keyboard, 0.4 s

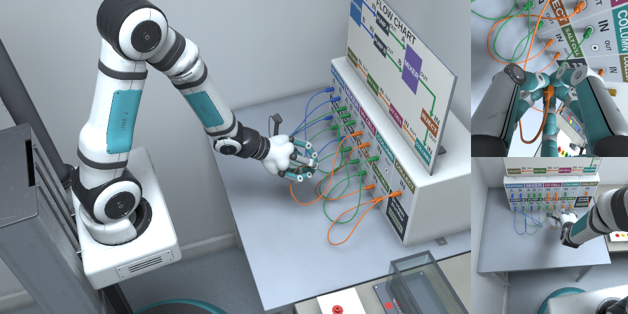R 94 995 904, 79 60 10, 23 -15 -96, 6, tips 0 -13 143, 12 -5 143, 6 9 143, -6 8 142, -11 -4 143. Camera 1170, -7 72 69, 99 10 0

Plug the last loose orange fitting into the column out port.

> d78 f4 s24 i11 e5 l9 x6 index 1 0 2 middle 1 1 2 ring -2 2 2 little -2 -1 2
